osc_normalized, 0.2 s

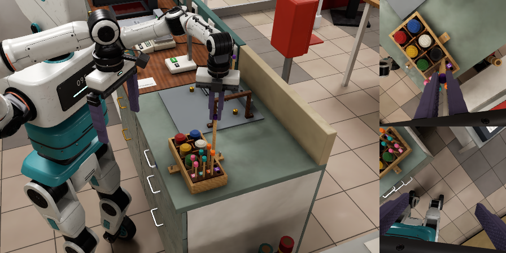R 410 -159 422, 0 0 -100, 0 -100 0, 128. L 547 154 269, -1 0 -100, 95 31 -1, 14. Base. Camera 905 -733 1024, -35 68 -64, 89 45 -1

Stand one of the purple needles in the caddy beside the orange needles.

[0.000, 0.000, 0.000, 0.000, 0.000, 0.000, -1.00, 0.144, -0.145, -0.084, 0.005, -0.001, -0.012, 1.00, 0.000, 0.000, 0.000]
